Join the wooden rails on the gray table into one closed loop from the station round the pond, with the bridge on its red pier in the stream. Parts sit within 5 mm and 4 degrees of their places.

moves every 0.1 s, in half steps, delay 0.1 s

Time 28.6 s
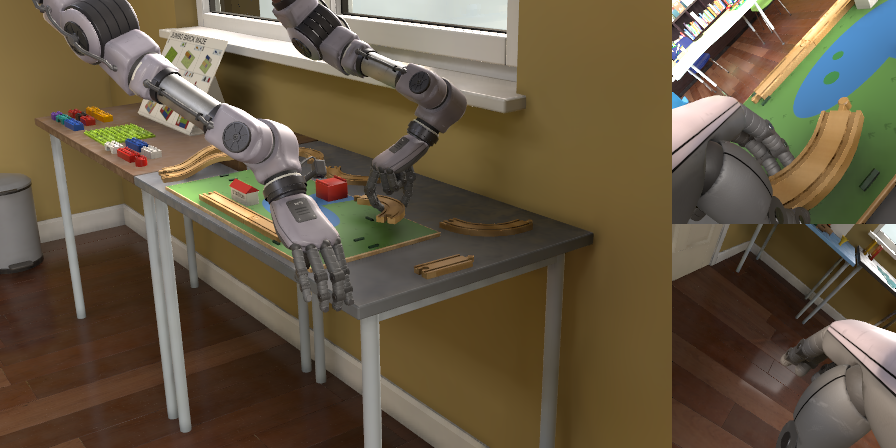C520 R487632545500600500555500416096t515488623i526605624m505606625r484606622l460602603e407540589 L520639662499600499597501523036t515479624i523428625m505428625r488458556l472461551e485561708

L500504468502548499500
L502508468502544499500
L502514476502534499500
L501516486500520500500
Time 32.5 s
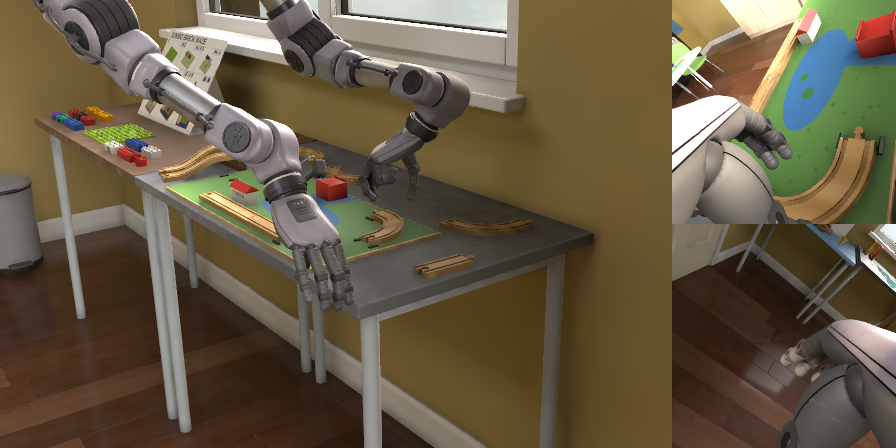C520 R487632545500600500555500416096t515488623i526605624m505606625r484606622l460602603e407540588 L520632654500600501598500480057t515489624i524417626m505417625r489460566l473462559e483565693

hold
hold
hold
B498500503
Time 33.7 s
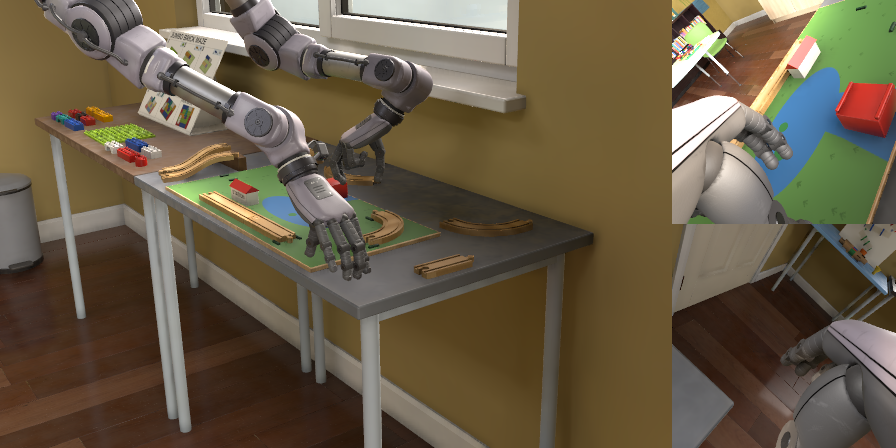C520 R493632575500600500571500429096t515488623i526605624m505606625r484606622l460602603e405540600 L503632689500600501600500501057t515489624i524417626m505417625r489460566l473462559e462565716

B458474580
B456473583
B456473583
B457473582
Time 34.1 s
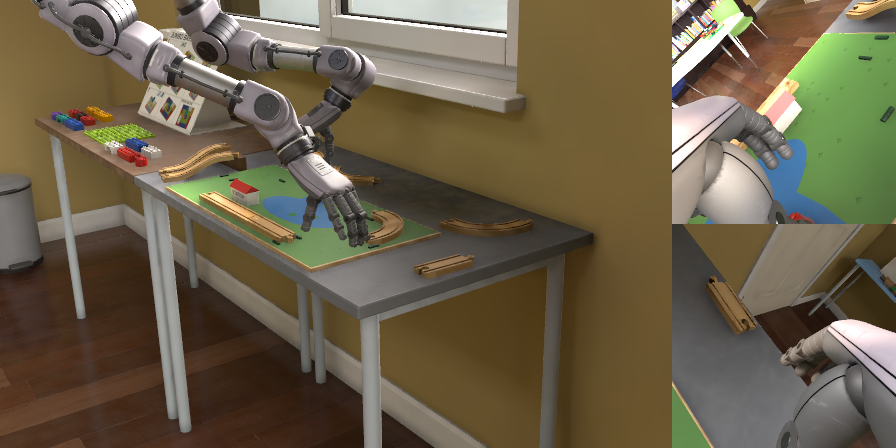C520 R491632610500600500585500447096t515488623i526605624m505606625r484606622l460602603e401540613 L475632723500600501597500524057t515489624i524417626m505417625r489460566l473462559e430565739

B459475577
B461476573
B465479565
B470482557
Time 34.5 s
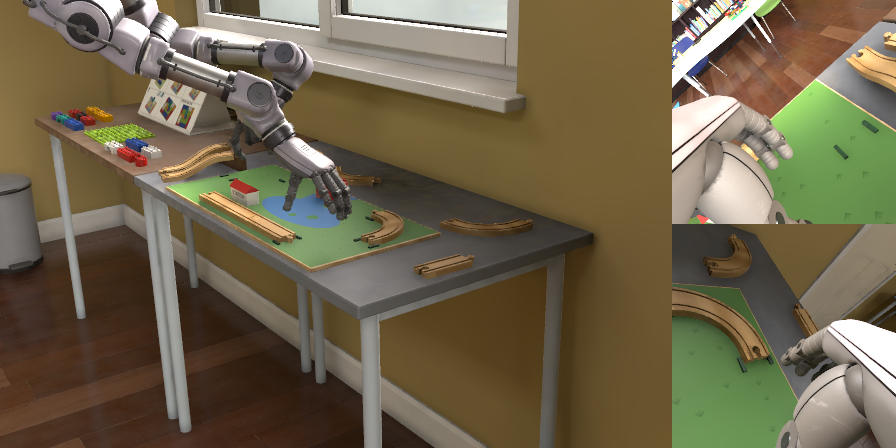C520 R482632641500600500594500467096t515488623i526605624m505606625r484606622l460602603e393540626 L442632748499600501590500544057t515489624i524417626m505417625r489460566l473462559e393565755

B476486546
B481489536
B487493524
B493496512
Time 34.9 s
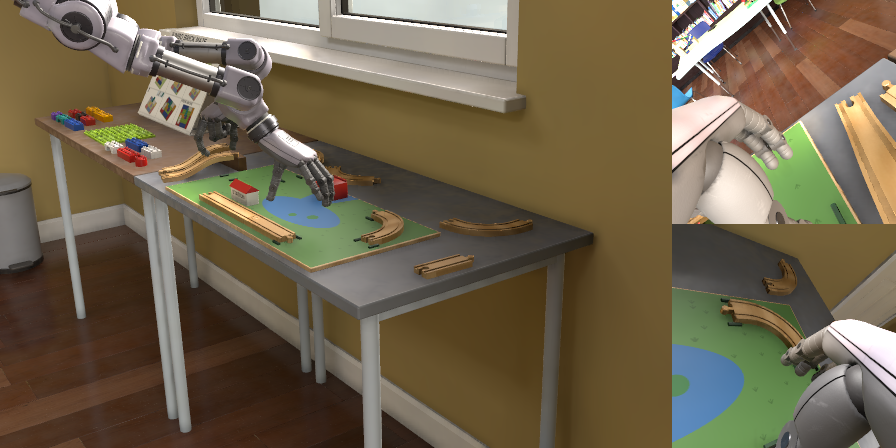C520 R474632659500600500598500480096t515488623i526605624m505606625r484606622l460602603e386540633 L420632759499600501583500556057t515489624i524417626m505417625r489460566l473462559e367565761

hold
hold
hold
hold
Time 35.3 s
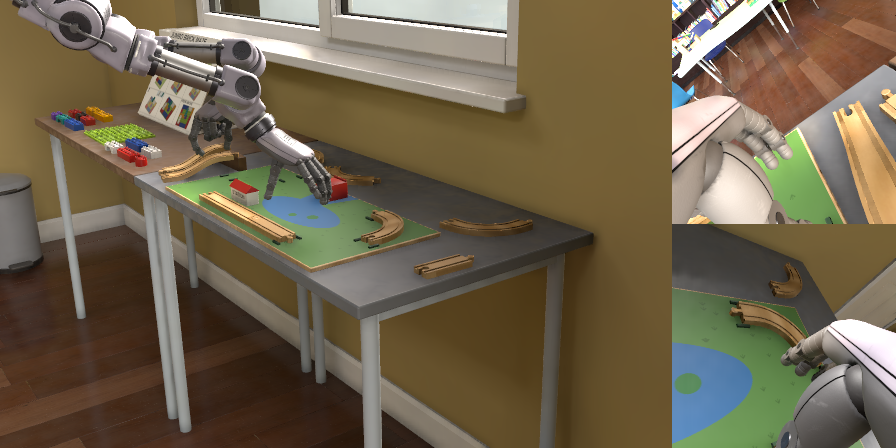C520 R474632659500600500598500480096t515488623i526605624m505606625r484606622l460602603e386540633 L419632760499600501583500556057t515489624i524417626m505417625r489460566l473462559e365565761

hold
hold
L500492500499500498500
L498484501499498498500
L498486504
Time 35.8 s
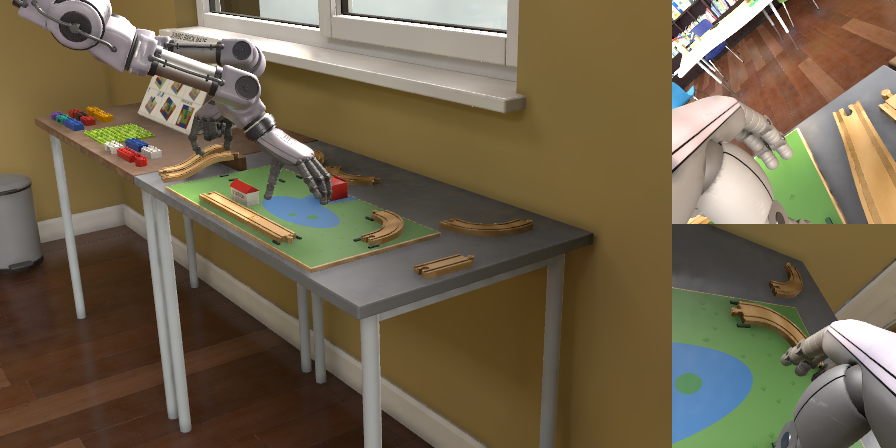C520 R474632659500600500598500480096t515488623i526605624m505606625r484606622l460602603e386540633 L419631760500600500583500556057t515489624i524417626m505417625r489460566l473462559e365565762

hold
hold
hold
hold
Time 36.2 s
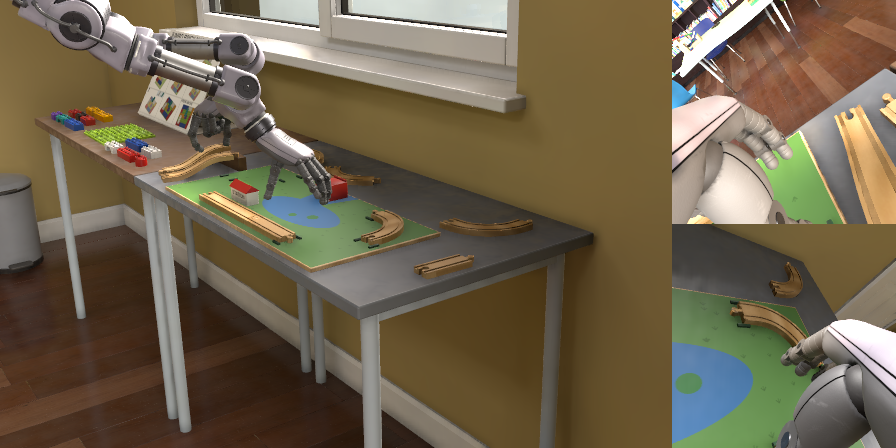C520 R474632659500600500598500480096t515488623i526605624m505606625r484606622l460602603e386540633 L419630760500600500582500557057t515489624i524417626m505417625r489460566l473462559e364565763

hold
hold
L501500497
hold
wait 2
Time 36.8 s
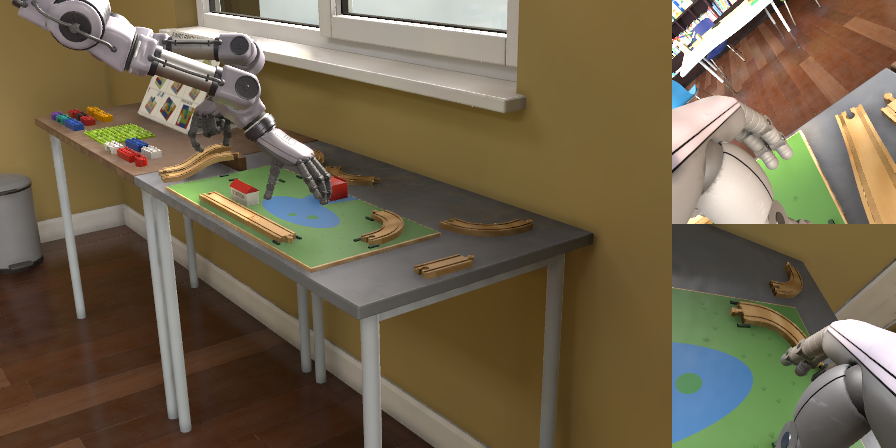C520 R474632660500600500598500480096t515488623i526605624m505606625r484606622l460602603e386540633 L419630760500600500582500557057t515489624i524417626m505417625r489460566l473462559e364565762

L494500506498490497500
L486500515494476494500
L476500526493460492500
L473500529489448490500
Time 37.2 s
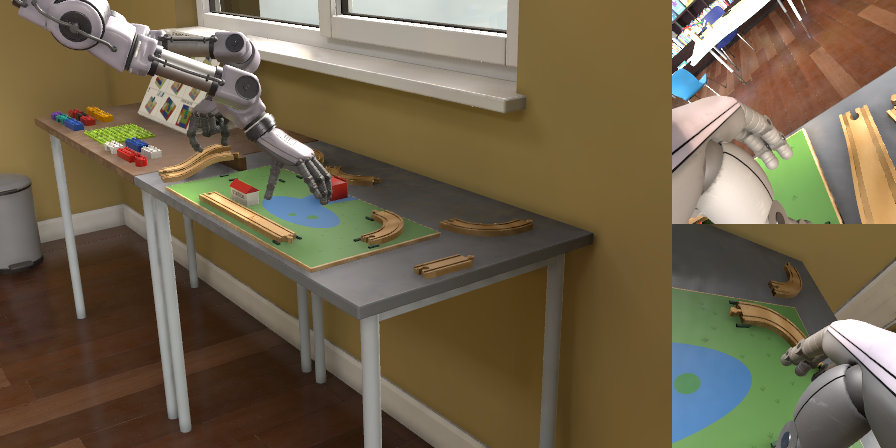C520 R474632660500600500598500480096t515488623i526605624m505606625r484606622l460602603e386540633 L417630762503600498573499569057t515489624i524417626m505417625r489460566l473462559e359561771

L472500528487440486500
L471498526489436485500
L470500524490432483500
L472504523492432482500
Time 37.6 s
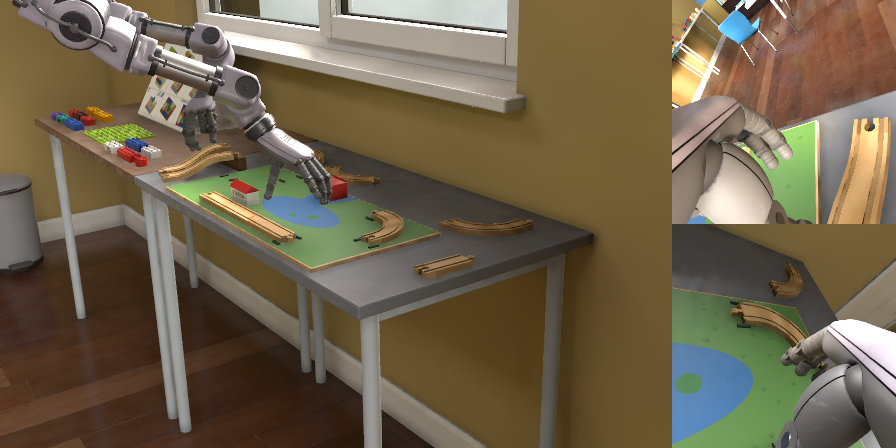C520 R474632660500600500598500480096t515488623i526605624m505606625r484606622l460602603e386540633 L412630767513599496542499591057t515489624i524417626m505417625r489460566l473462559e348551786

L474508522493434481500
L474512522496434481500
L478520518497436483500
L482528513500442484500
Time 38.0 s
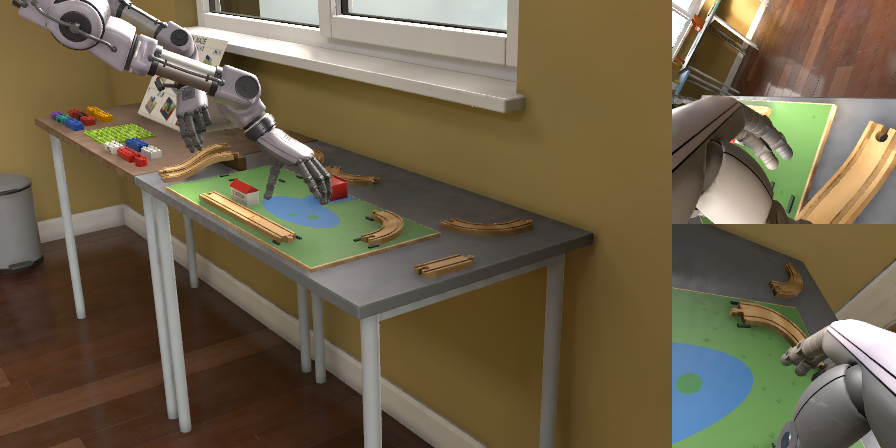C520 R474632660500600500598500480096t515488623i526605624m505606625r484606622l460602603e386540633 L407632772527596503491499600057t515489624i524417626m505417625r489460566l473462559e335530802

L487530505501452486500
L494524501501468490500
L498512501501484495500
L500504500501494497500
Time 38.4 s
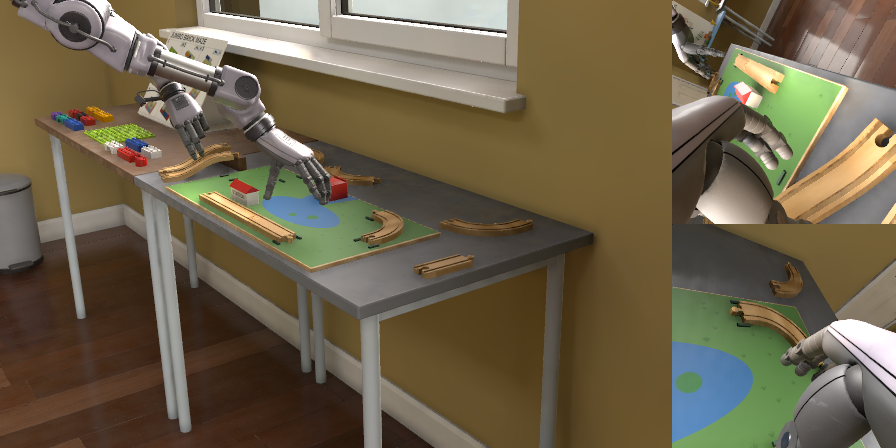C520 R474632659500600500598500480096t515488623i526605624m505606625r484606622l460602603e386540633 L405637773532594511467500594057t515489624i524417626m505417625r489460566l473462559e327533799

hold
hold
L500514500
L501528502t500498500i500501500m500502500
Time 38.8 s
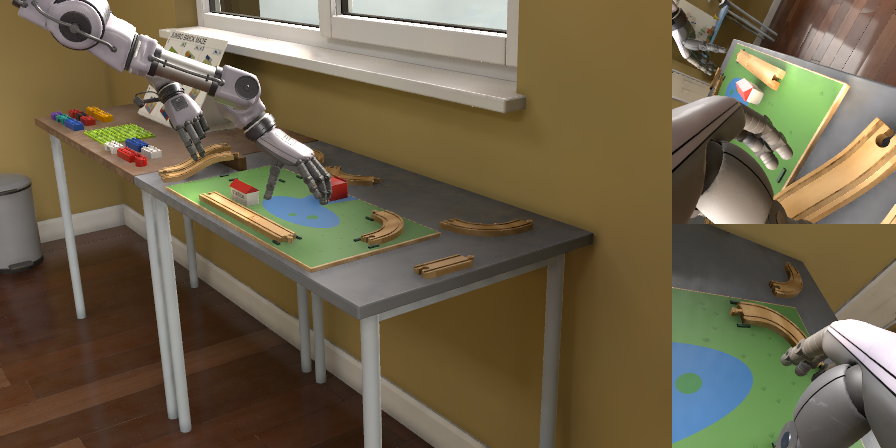C520 R474632660500600500598500480096t515488623i526605624m505606625r484606622l460602603e386540633 L405638773532594511466500594057t515489624i524417626m505417625r489460566l473462559e327534798

L500536500t500495500i500505500m500505500
L500534500t500491500i499508500m500508500
L500526500t500489500i499511500m500510500
L500518500t500497500i500504500m500504500
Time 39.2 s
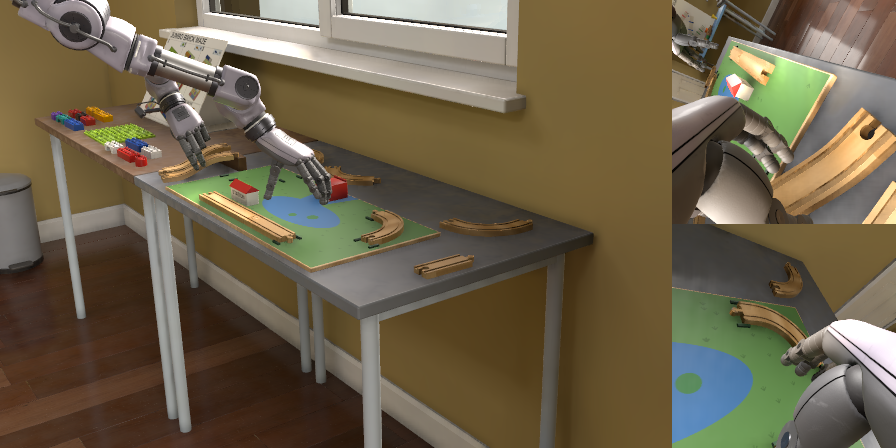C520 R474632659500600500598500480096t515488623i526605624m505606625r484606622l460602603e386540633 L405644773533594511466500594041t515481625i523425626m505425625r489460566l473462559e326542793

L500510500t500496499i500503499m500503499r500500499
Lt501490498i500504499m500504499r500500497l500500498
Lt501484497i499507499m500507498
Lt501486497r500500497l500500497
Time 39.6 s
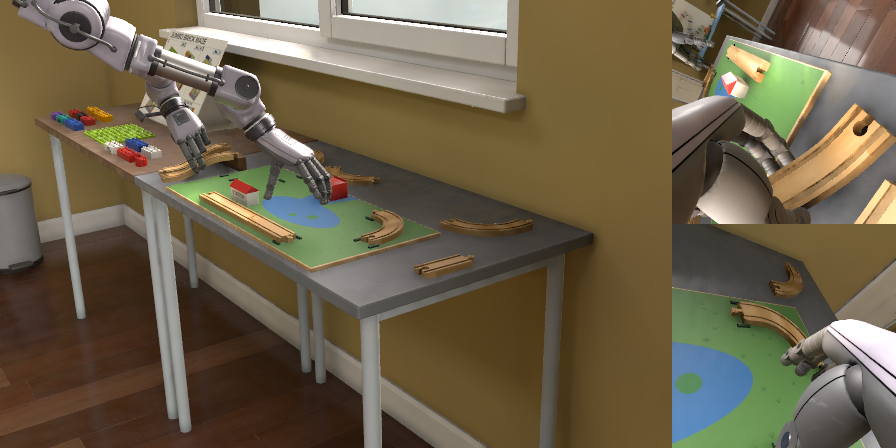C520 R474632660500600500598500480096t515488623i526605624m505606625r484606622l460602603e386540633 L405646773532594511466500594036t515478624i523427625m505427625r489460564l473462558e326543792

Lt501486497i499509498m500508498r500500497
Lt501486497m500509498l500500498
L501498502r500500497l500500498
L501482502t501485497m500508498r500500497l500500498
L499464503
